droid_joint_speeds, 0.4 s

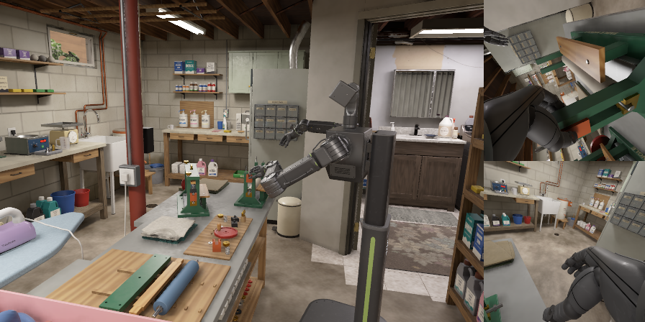R joints 114 82 -112 90 -107 47 -114, 575 -505 311, 36 31 -88, 74 -67 7, 64, tips 13 1 104, 18 77 106, 3 78 106, -10 78 102, -23 77 91. L joints 53 18 -76 98 -5 -52 -8, 594 -59 180, 89 20 -41, -22 98 0, 23, tips 12 -22 104, 18 -58 105, 3 -56 105, -11 -54 102, -23 -54 92. Torso joints 768. Base. Camera -245 1649 667, 46 -87 -20, -88 -47 2

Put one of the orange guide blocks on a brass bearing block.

[0.00, 0.00, 0.00, 0.00, 0.00, 0.00, 0.00, 0.21, 0.000, 0.000, 0.000, 0.000, 0.000, 0.000, 0.000, 0.000, 0.000, 0.000, 0.000, 0.000, 0.000, 0.000, 0.000, -0.19, -0.05, -0.02, -0.24, -0.29, 0.22, 0.14, 0.90, 0.000, 0.000, 0.000, 0.000, 0.000, 0.000, 0.000, 0.000, 0.000, 0.000, 0.003, 0.000, 0.000, 0.000, 0.000, 0.000, 0.000, 0.000, 0.000]
